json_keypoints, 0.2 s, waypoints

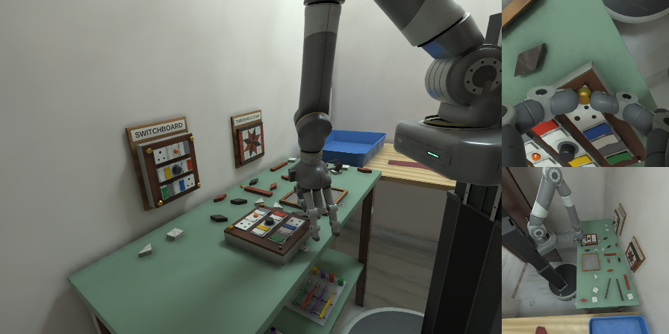R 384 -92 887, 2 -7 -100, -26 96 -7, 10, tips 0 -19 157, 30 98 175, 0 14 159, -30 98 174. Base. Camera 532 602 1291, 2 -94 -33, -100 0 -8
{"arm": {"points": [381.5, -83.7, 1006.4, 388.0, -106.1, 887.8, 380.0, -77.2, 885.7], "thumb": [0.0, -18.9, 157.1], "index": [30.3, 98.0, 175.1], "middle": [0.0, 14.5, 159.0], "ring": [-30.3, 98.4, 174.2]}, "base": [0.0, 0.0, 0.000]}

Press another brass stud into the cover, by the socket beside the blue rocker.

{"arm": {"points": [381.5, -83.7, 999.6, 386.8, -100.9, 880.5, 381.4, -81.7, 879.2], "thumb": [0.0, -13.8, 154.4], "index": [30.3, 95.1, 176.1], "middle": [0.0, 6.1, 154.8], "ring": [-30.3, 94.3, 176.6]}, "base": [-0.1, 0.0, 0.000]}
